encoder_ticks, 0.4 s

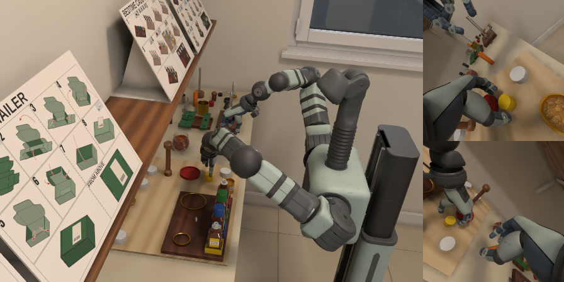R joints 167 57 56 129 82 -15 -18, 401 -278 180, 0 1 -100, 99 -13 0, 15, tips 13 20 104, 13 58 105, 5 37 62, -8 34 55. L joints 122 -5 66 81 29 -22 -60, 460 -182 63, 0 0 -100, -25 97 0, 51, tips 13 -8 105, 20 -72 105, 5 -71 105, -9 -34 55. Torso joints 535. Base. Camera 321 1165 977, 9 -86 -51, -99 -14 6
3948,2697,2688,3514,2981,1877,1847,15,13,20,104,13,58,105,5,37,62,-8,34,55,3440,1991,2801,2967,2377,1794,1369,51,13,-8,105,20,-72,105,5,-71,105,-9,-34,55,535,0,0,2048

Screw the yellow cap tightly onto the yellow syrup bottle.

3948,2698,2688,3514,2981,1876,1846,15,12,20,104,12,58,105,5,37,62,-8,34,55,3435,1981,2800,2957,2375,1803,1374,52,13,-7,105,20,-72,105,5,-71,105,-9,-34,55,535,0,0,2048
